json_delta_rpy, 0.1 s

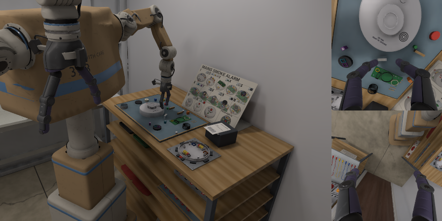R 291 -287 464, 0 0 -100, 0 100 0, 126, tips 0 -74 146, 0 74 147. L 101 566 81, 0 0 -100, -4 100 0, 40, tips 0 29 146, 0 -28 147. Base. Camera 657 -624 707, -37 81 -45, 90 44 5

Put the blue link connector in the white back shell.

{"left": {"position": {"x": -18.2, "y": 21.3, "z": 0.2}, "rotation": {"roll": 0.0, "pitch": 0.1, "yaw": -4.1}}}
